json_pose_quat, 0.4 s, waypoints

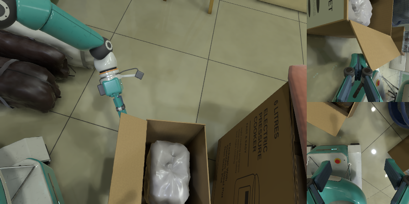R 410 -231 545, 0 0 -100, 0 -100 0, 96. L 568 95 315, -7 -82 -57, -34 -52 78, 0. Camera 453 -173 965, 31 37 -87, 87 -49 10
{"right": {"position": [0.410, -0.231, 0.545], "rotation": [0.000, 1.000, 0.000, -0.001], "gripper": 0.096}, "left": {"position": [0.568, 0.095, 0.315], "rotation": [0.458, 0.871, -0.170, 0.052], "gripper": 0.000}}

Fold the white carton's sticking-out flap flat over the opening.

{"right": {"rotation": [0.000, 1.000, 0.000, 0.000]}, "left": {"position": [0.602, 0.072, 0.368], "rotation": [0.436, 0.883, -0.166, 0.055]}}
